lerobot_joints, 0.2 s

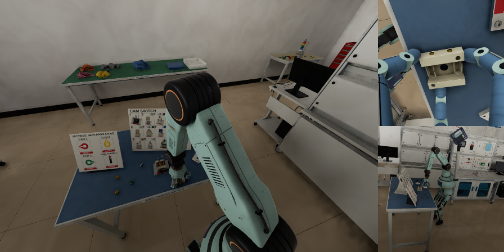R joints -4 33 129 -2 11 62, 355 27 15, 0 0 -100, 55 -83 0, 65, tips 0 -40 146, 36 21 146, -35 20 147. Torso joints 290. Base. Camera 41 164 748, 61 -41 -68, -56 -83 0
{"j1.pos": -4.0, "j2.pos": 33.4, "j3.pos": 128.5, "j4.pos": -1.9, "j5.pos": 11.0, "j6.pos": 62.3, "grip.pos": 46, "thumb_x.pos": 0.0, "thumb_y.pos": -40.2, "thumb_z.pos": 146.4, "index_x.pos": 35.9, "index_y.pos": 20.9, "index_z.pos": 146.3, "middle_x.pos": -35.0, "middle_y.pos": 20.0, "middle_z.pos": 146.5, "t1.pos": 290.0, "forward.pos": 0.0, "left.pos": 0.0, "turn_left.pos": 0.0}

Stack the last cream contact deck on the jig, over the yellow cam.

{"j1.pos": -4.0, "j2.pos": 33.4, "j3.pos": 128.5, "j4.pos": -1.9, "j5.pos": 11.0, "j6.pos": 62.3, "grip.pos": 35, "thumb_x.pos": 0.0, "thumb_y.pos": -33.4, "thumb_z.pos": 145.5, "index_x.pos": 28.8, "index_y.pos": 16.4, "index_z.pos": 144.8, "middle_x.pos": -28.7, "middle_y.pos": 16.4, "middle_z.pos": 145.0, "t1.pos": 290.0, "forward.pos": 0.1, "left.pos": 0.0, "turn_left.pos": 0.0}
